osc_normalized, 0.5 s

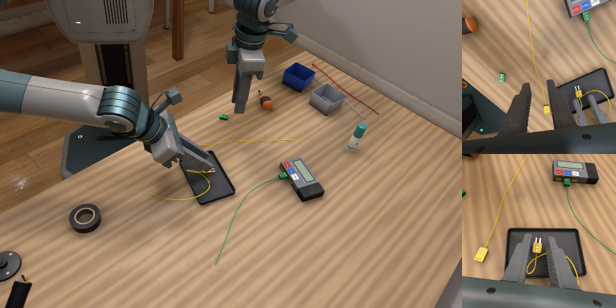R 601 235 50, -7 68 -73, 100 10 0, 26. L 505 327 143, 0 0 -100, 100 -5 0, 28. Camera 1138 111 686, -64 22 -74, 20 97 12

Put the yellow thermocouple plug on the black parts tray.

[0.022, -0.226, 0.409, 0.000, 0.000, 0.000, 0.59, 0.000, 0.000, 0.000, 0.000, 0.000, 0.000, 0.57]
